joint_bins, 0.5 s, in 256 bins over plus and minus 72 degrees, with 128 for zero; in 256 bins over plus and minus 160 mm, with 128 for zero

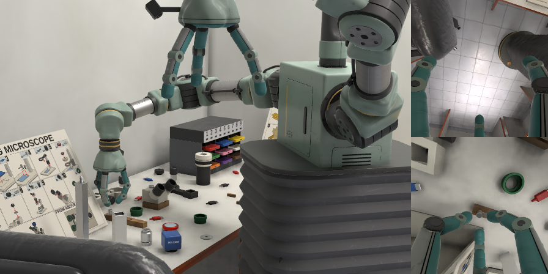R joints 76 61 -88 86 -125 94 53, 499 -431 62, 0 0 -100, -57 82 0, 28, tips 0 -22 146, 19 11 147, -19 11 147. L joints 151 50 -126 75 -119 149 -131, 426 420 506, -1 0 -100, 0 -100 0, 142, tips 0 82 147, 71 -41 147, -71 -41 147. Torso joints 334. Base. Camera 672 1397 638, -24 -95 -21, -97 24 2

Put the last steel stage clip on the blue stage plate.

123 126 128 125 128 123 129 33 128 132 128 124 126 129 132 126 128 128 128 128 128 128 128 128 255 128 128 128 128 128 128 128 128 128 128 128 128 128
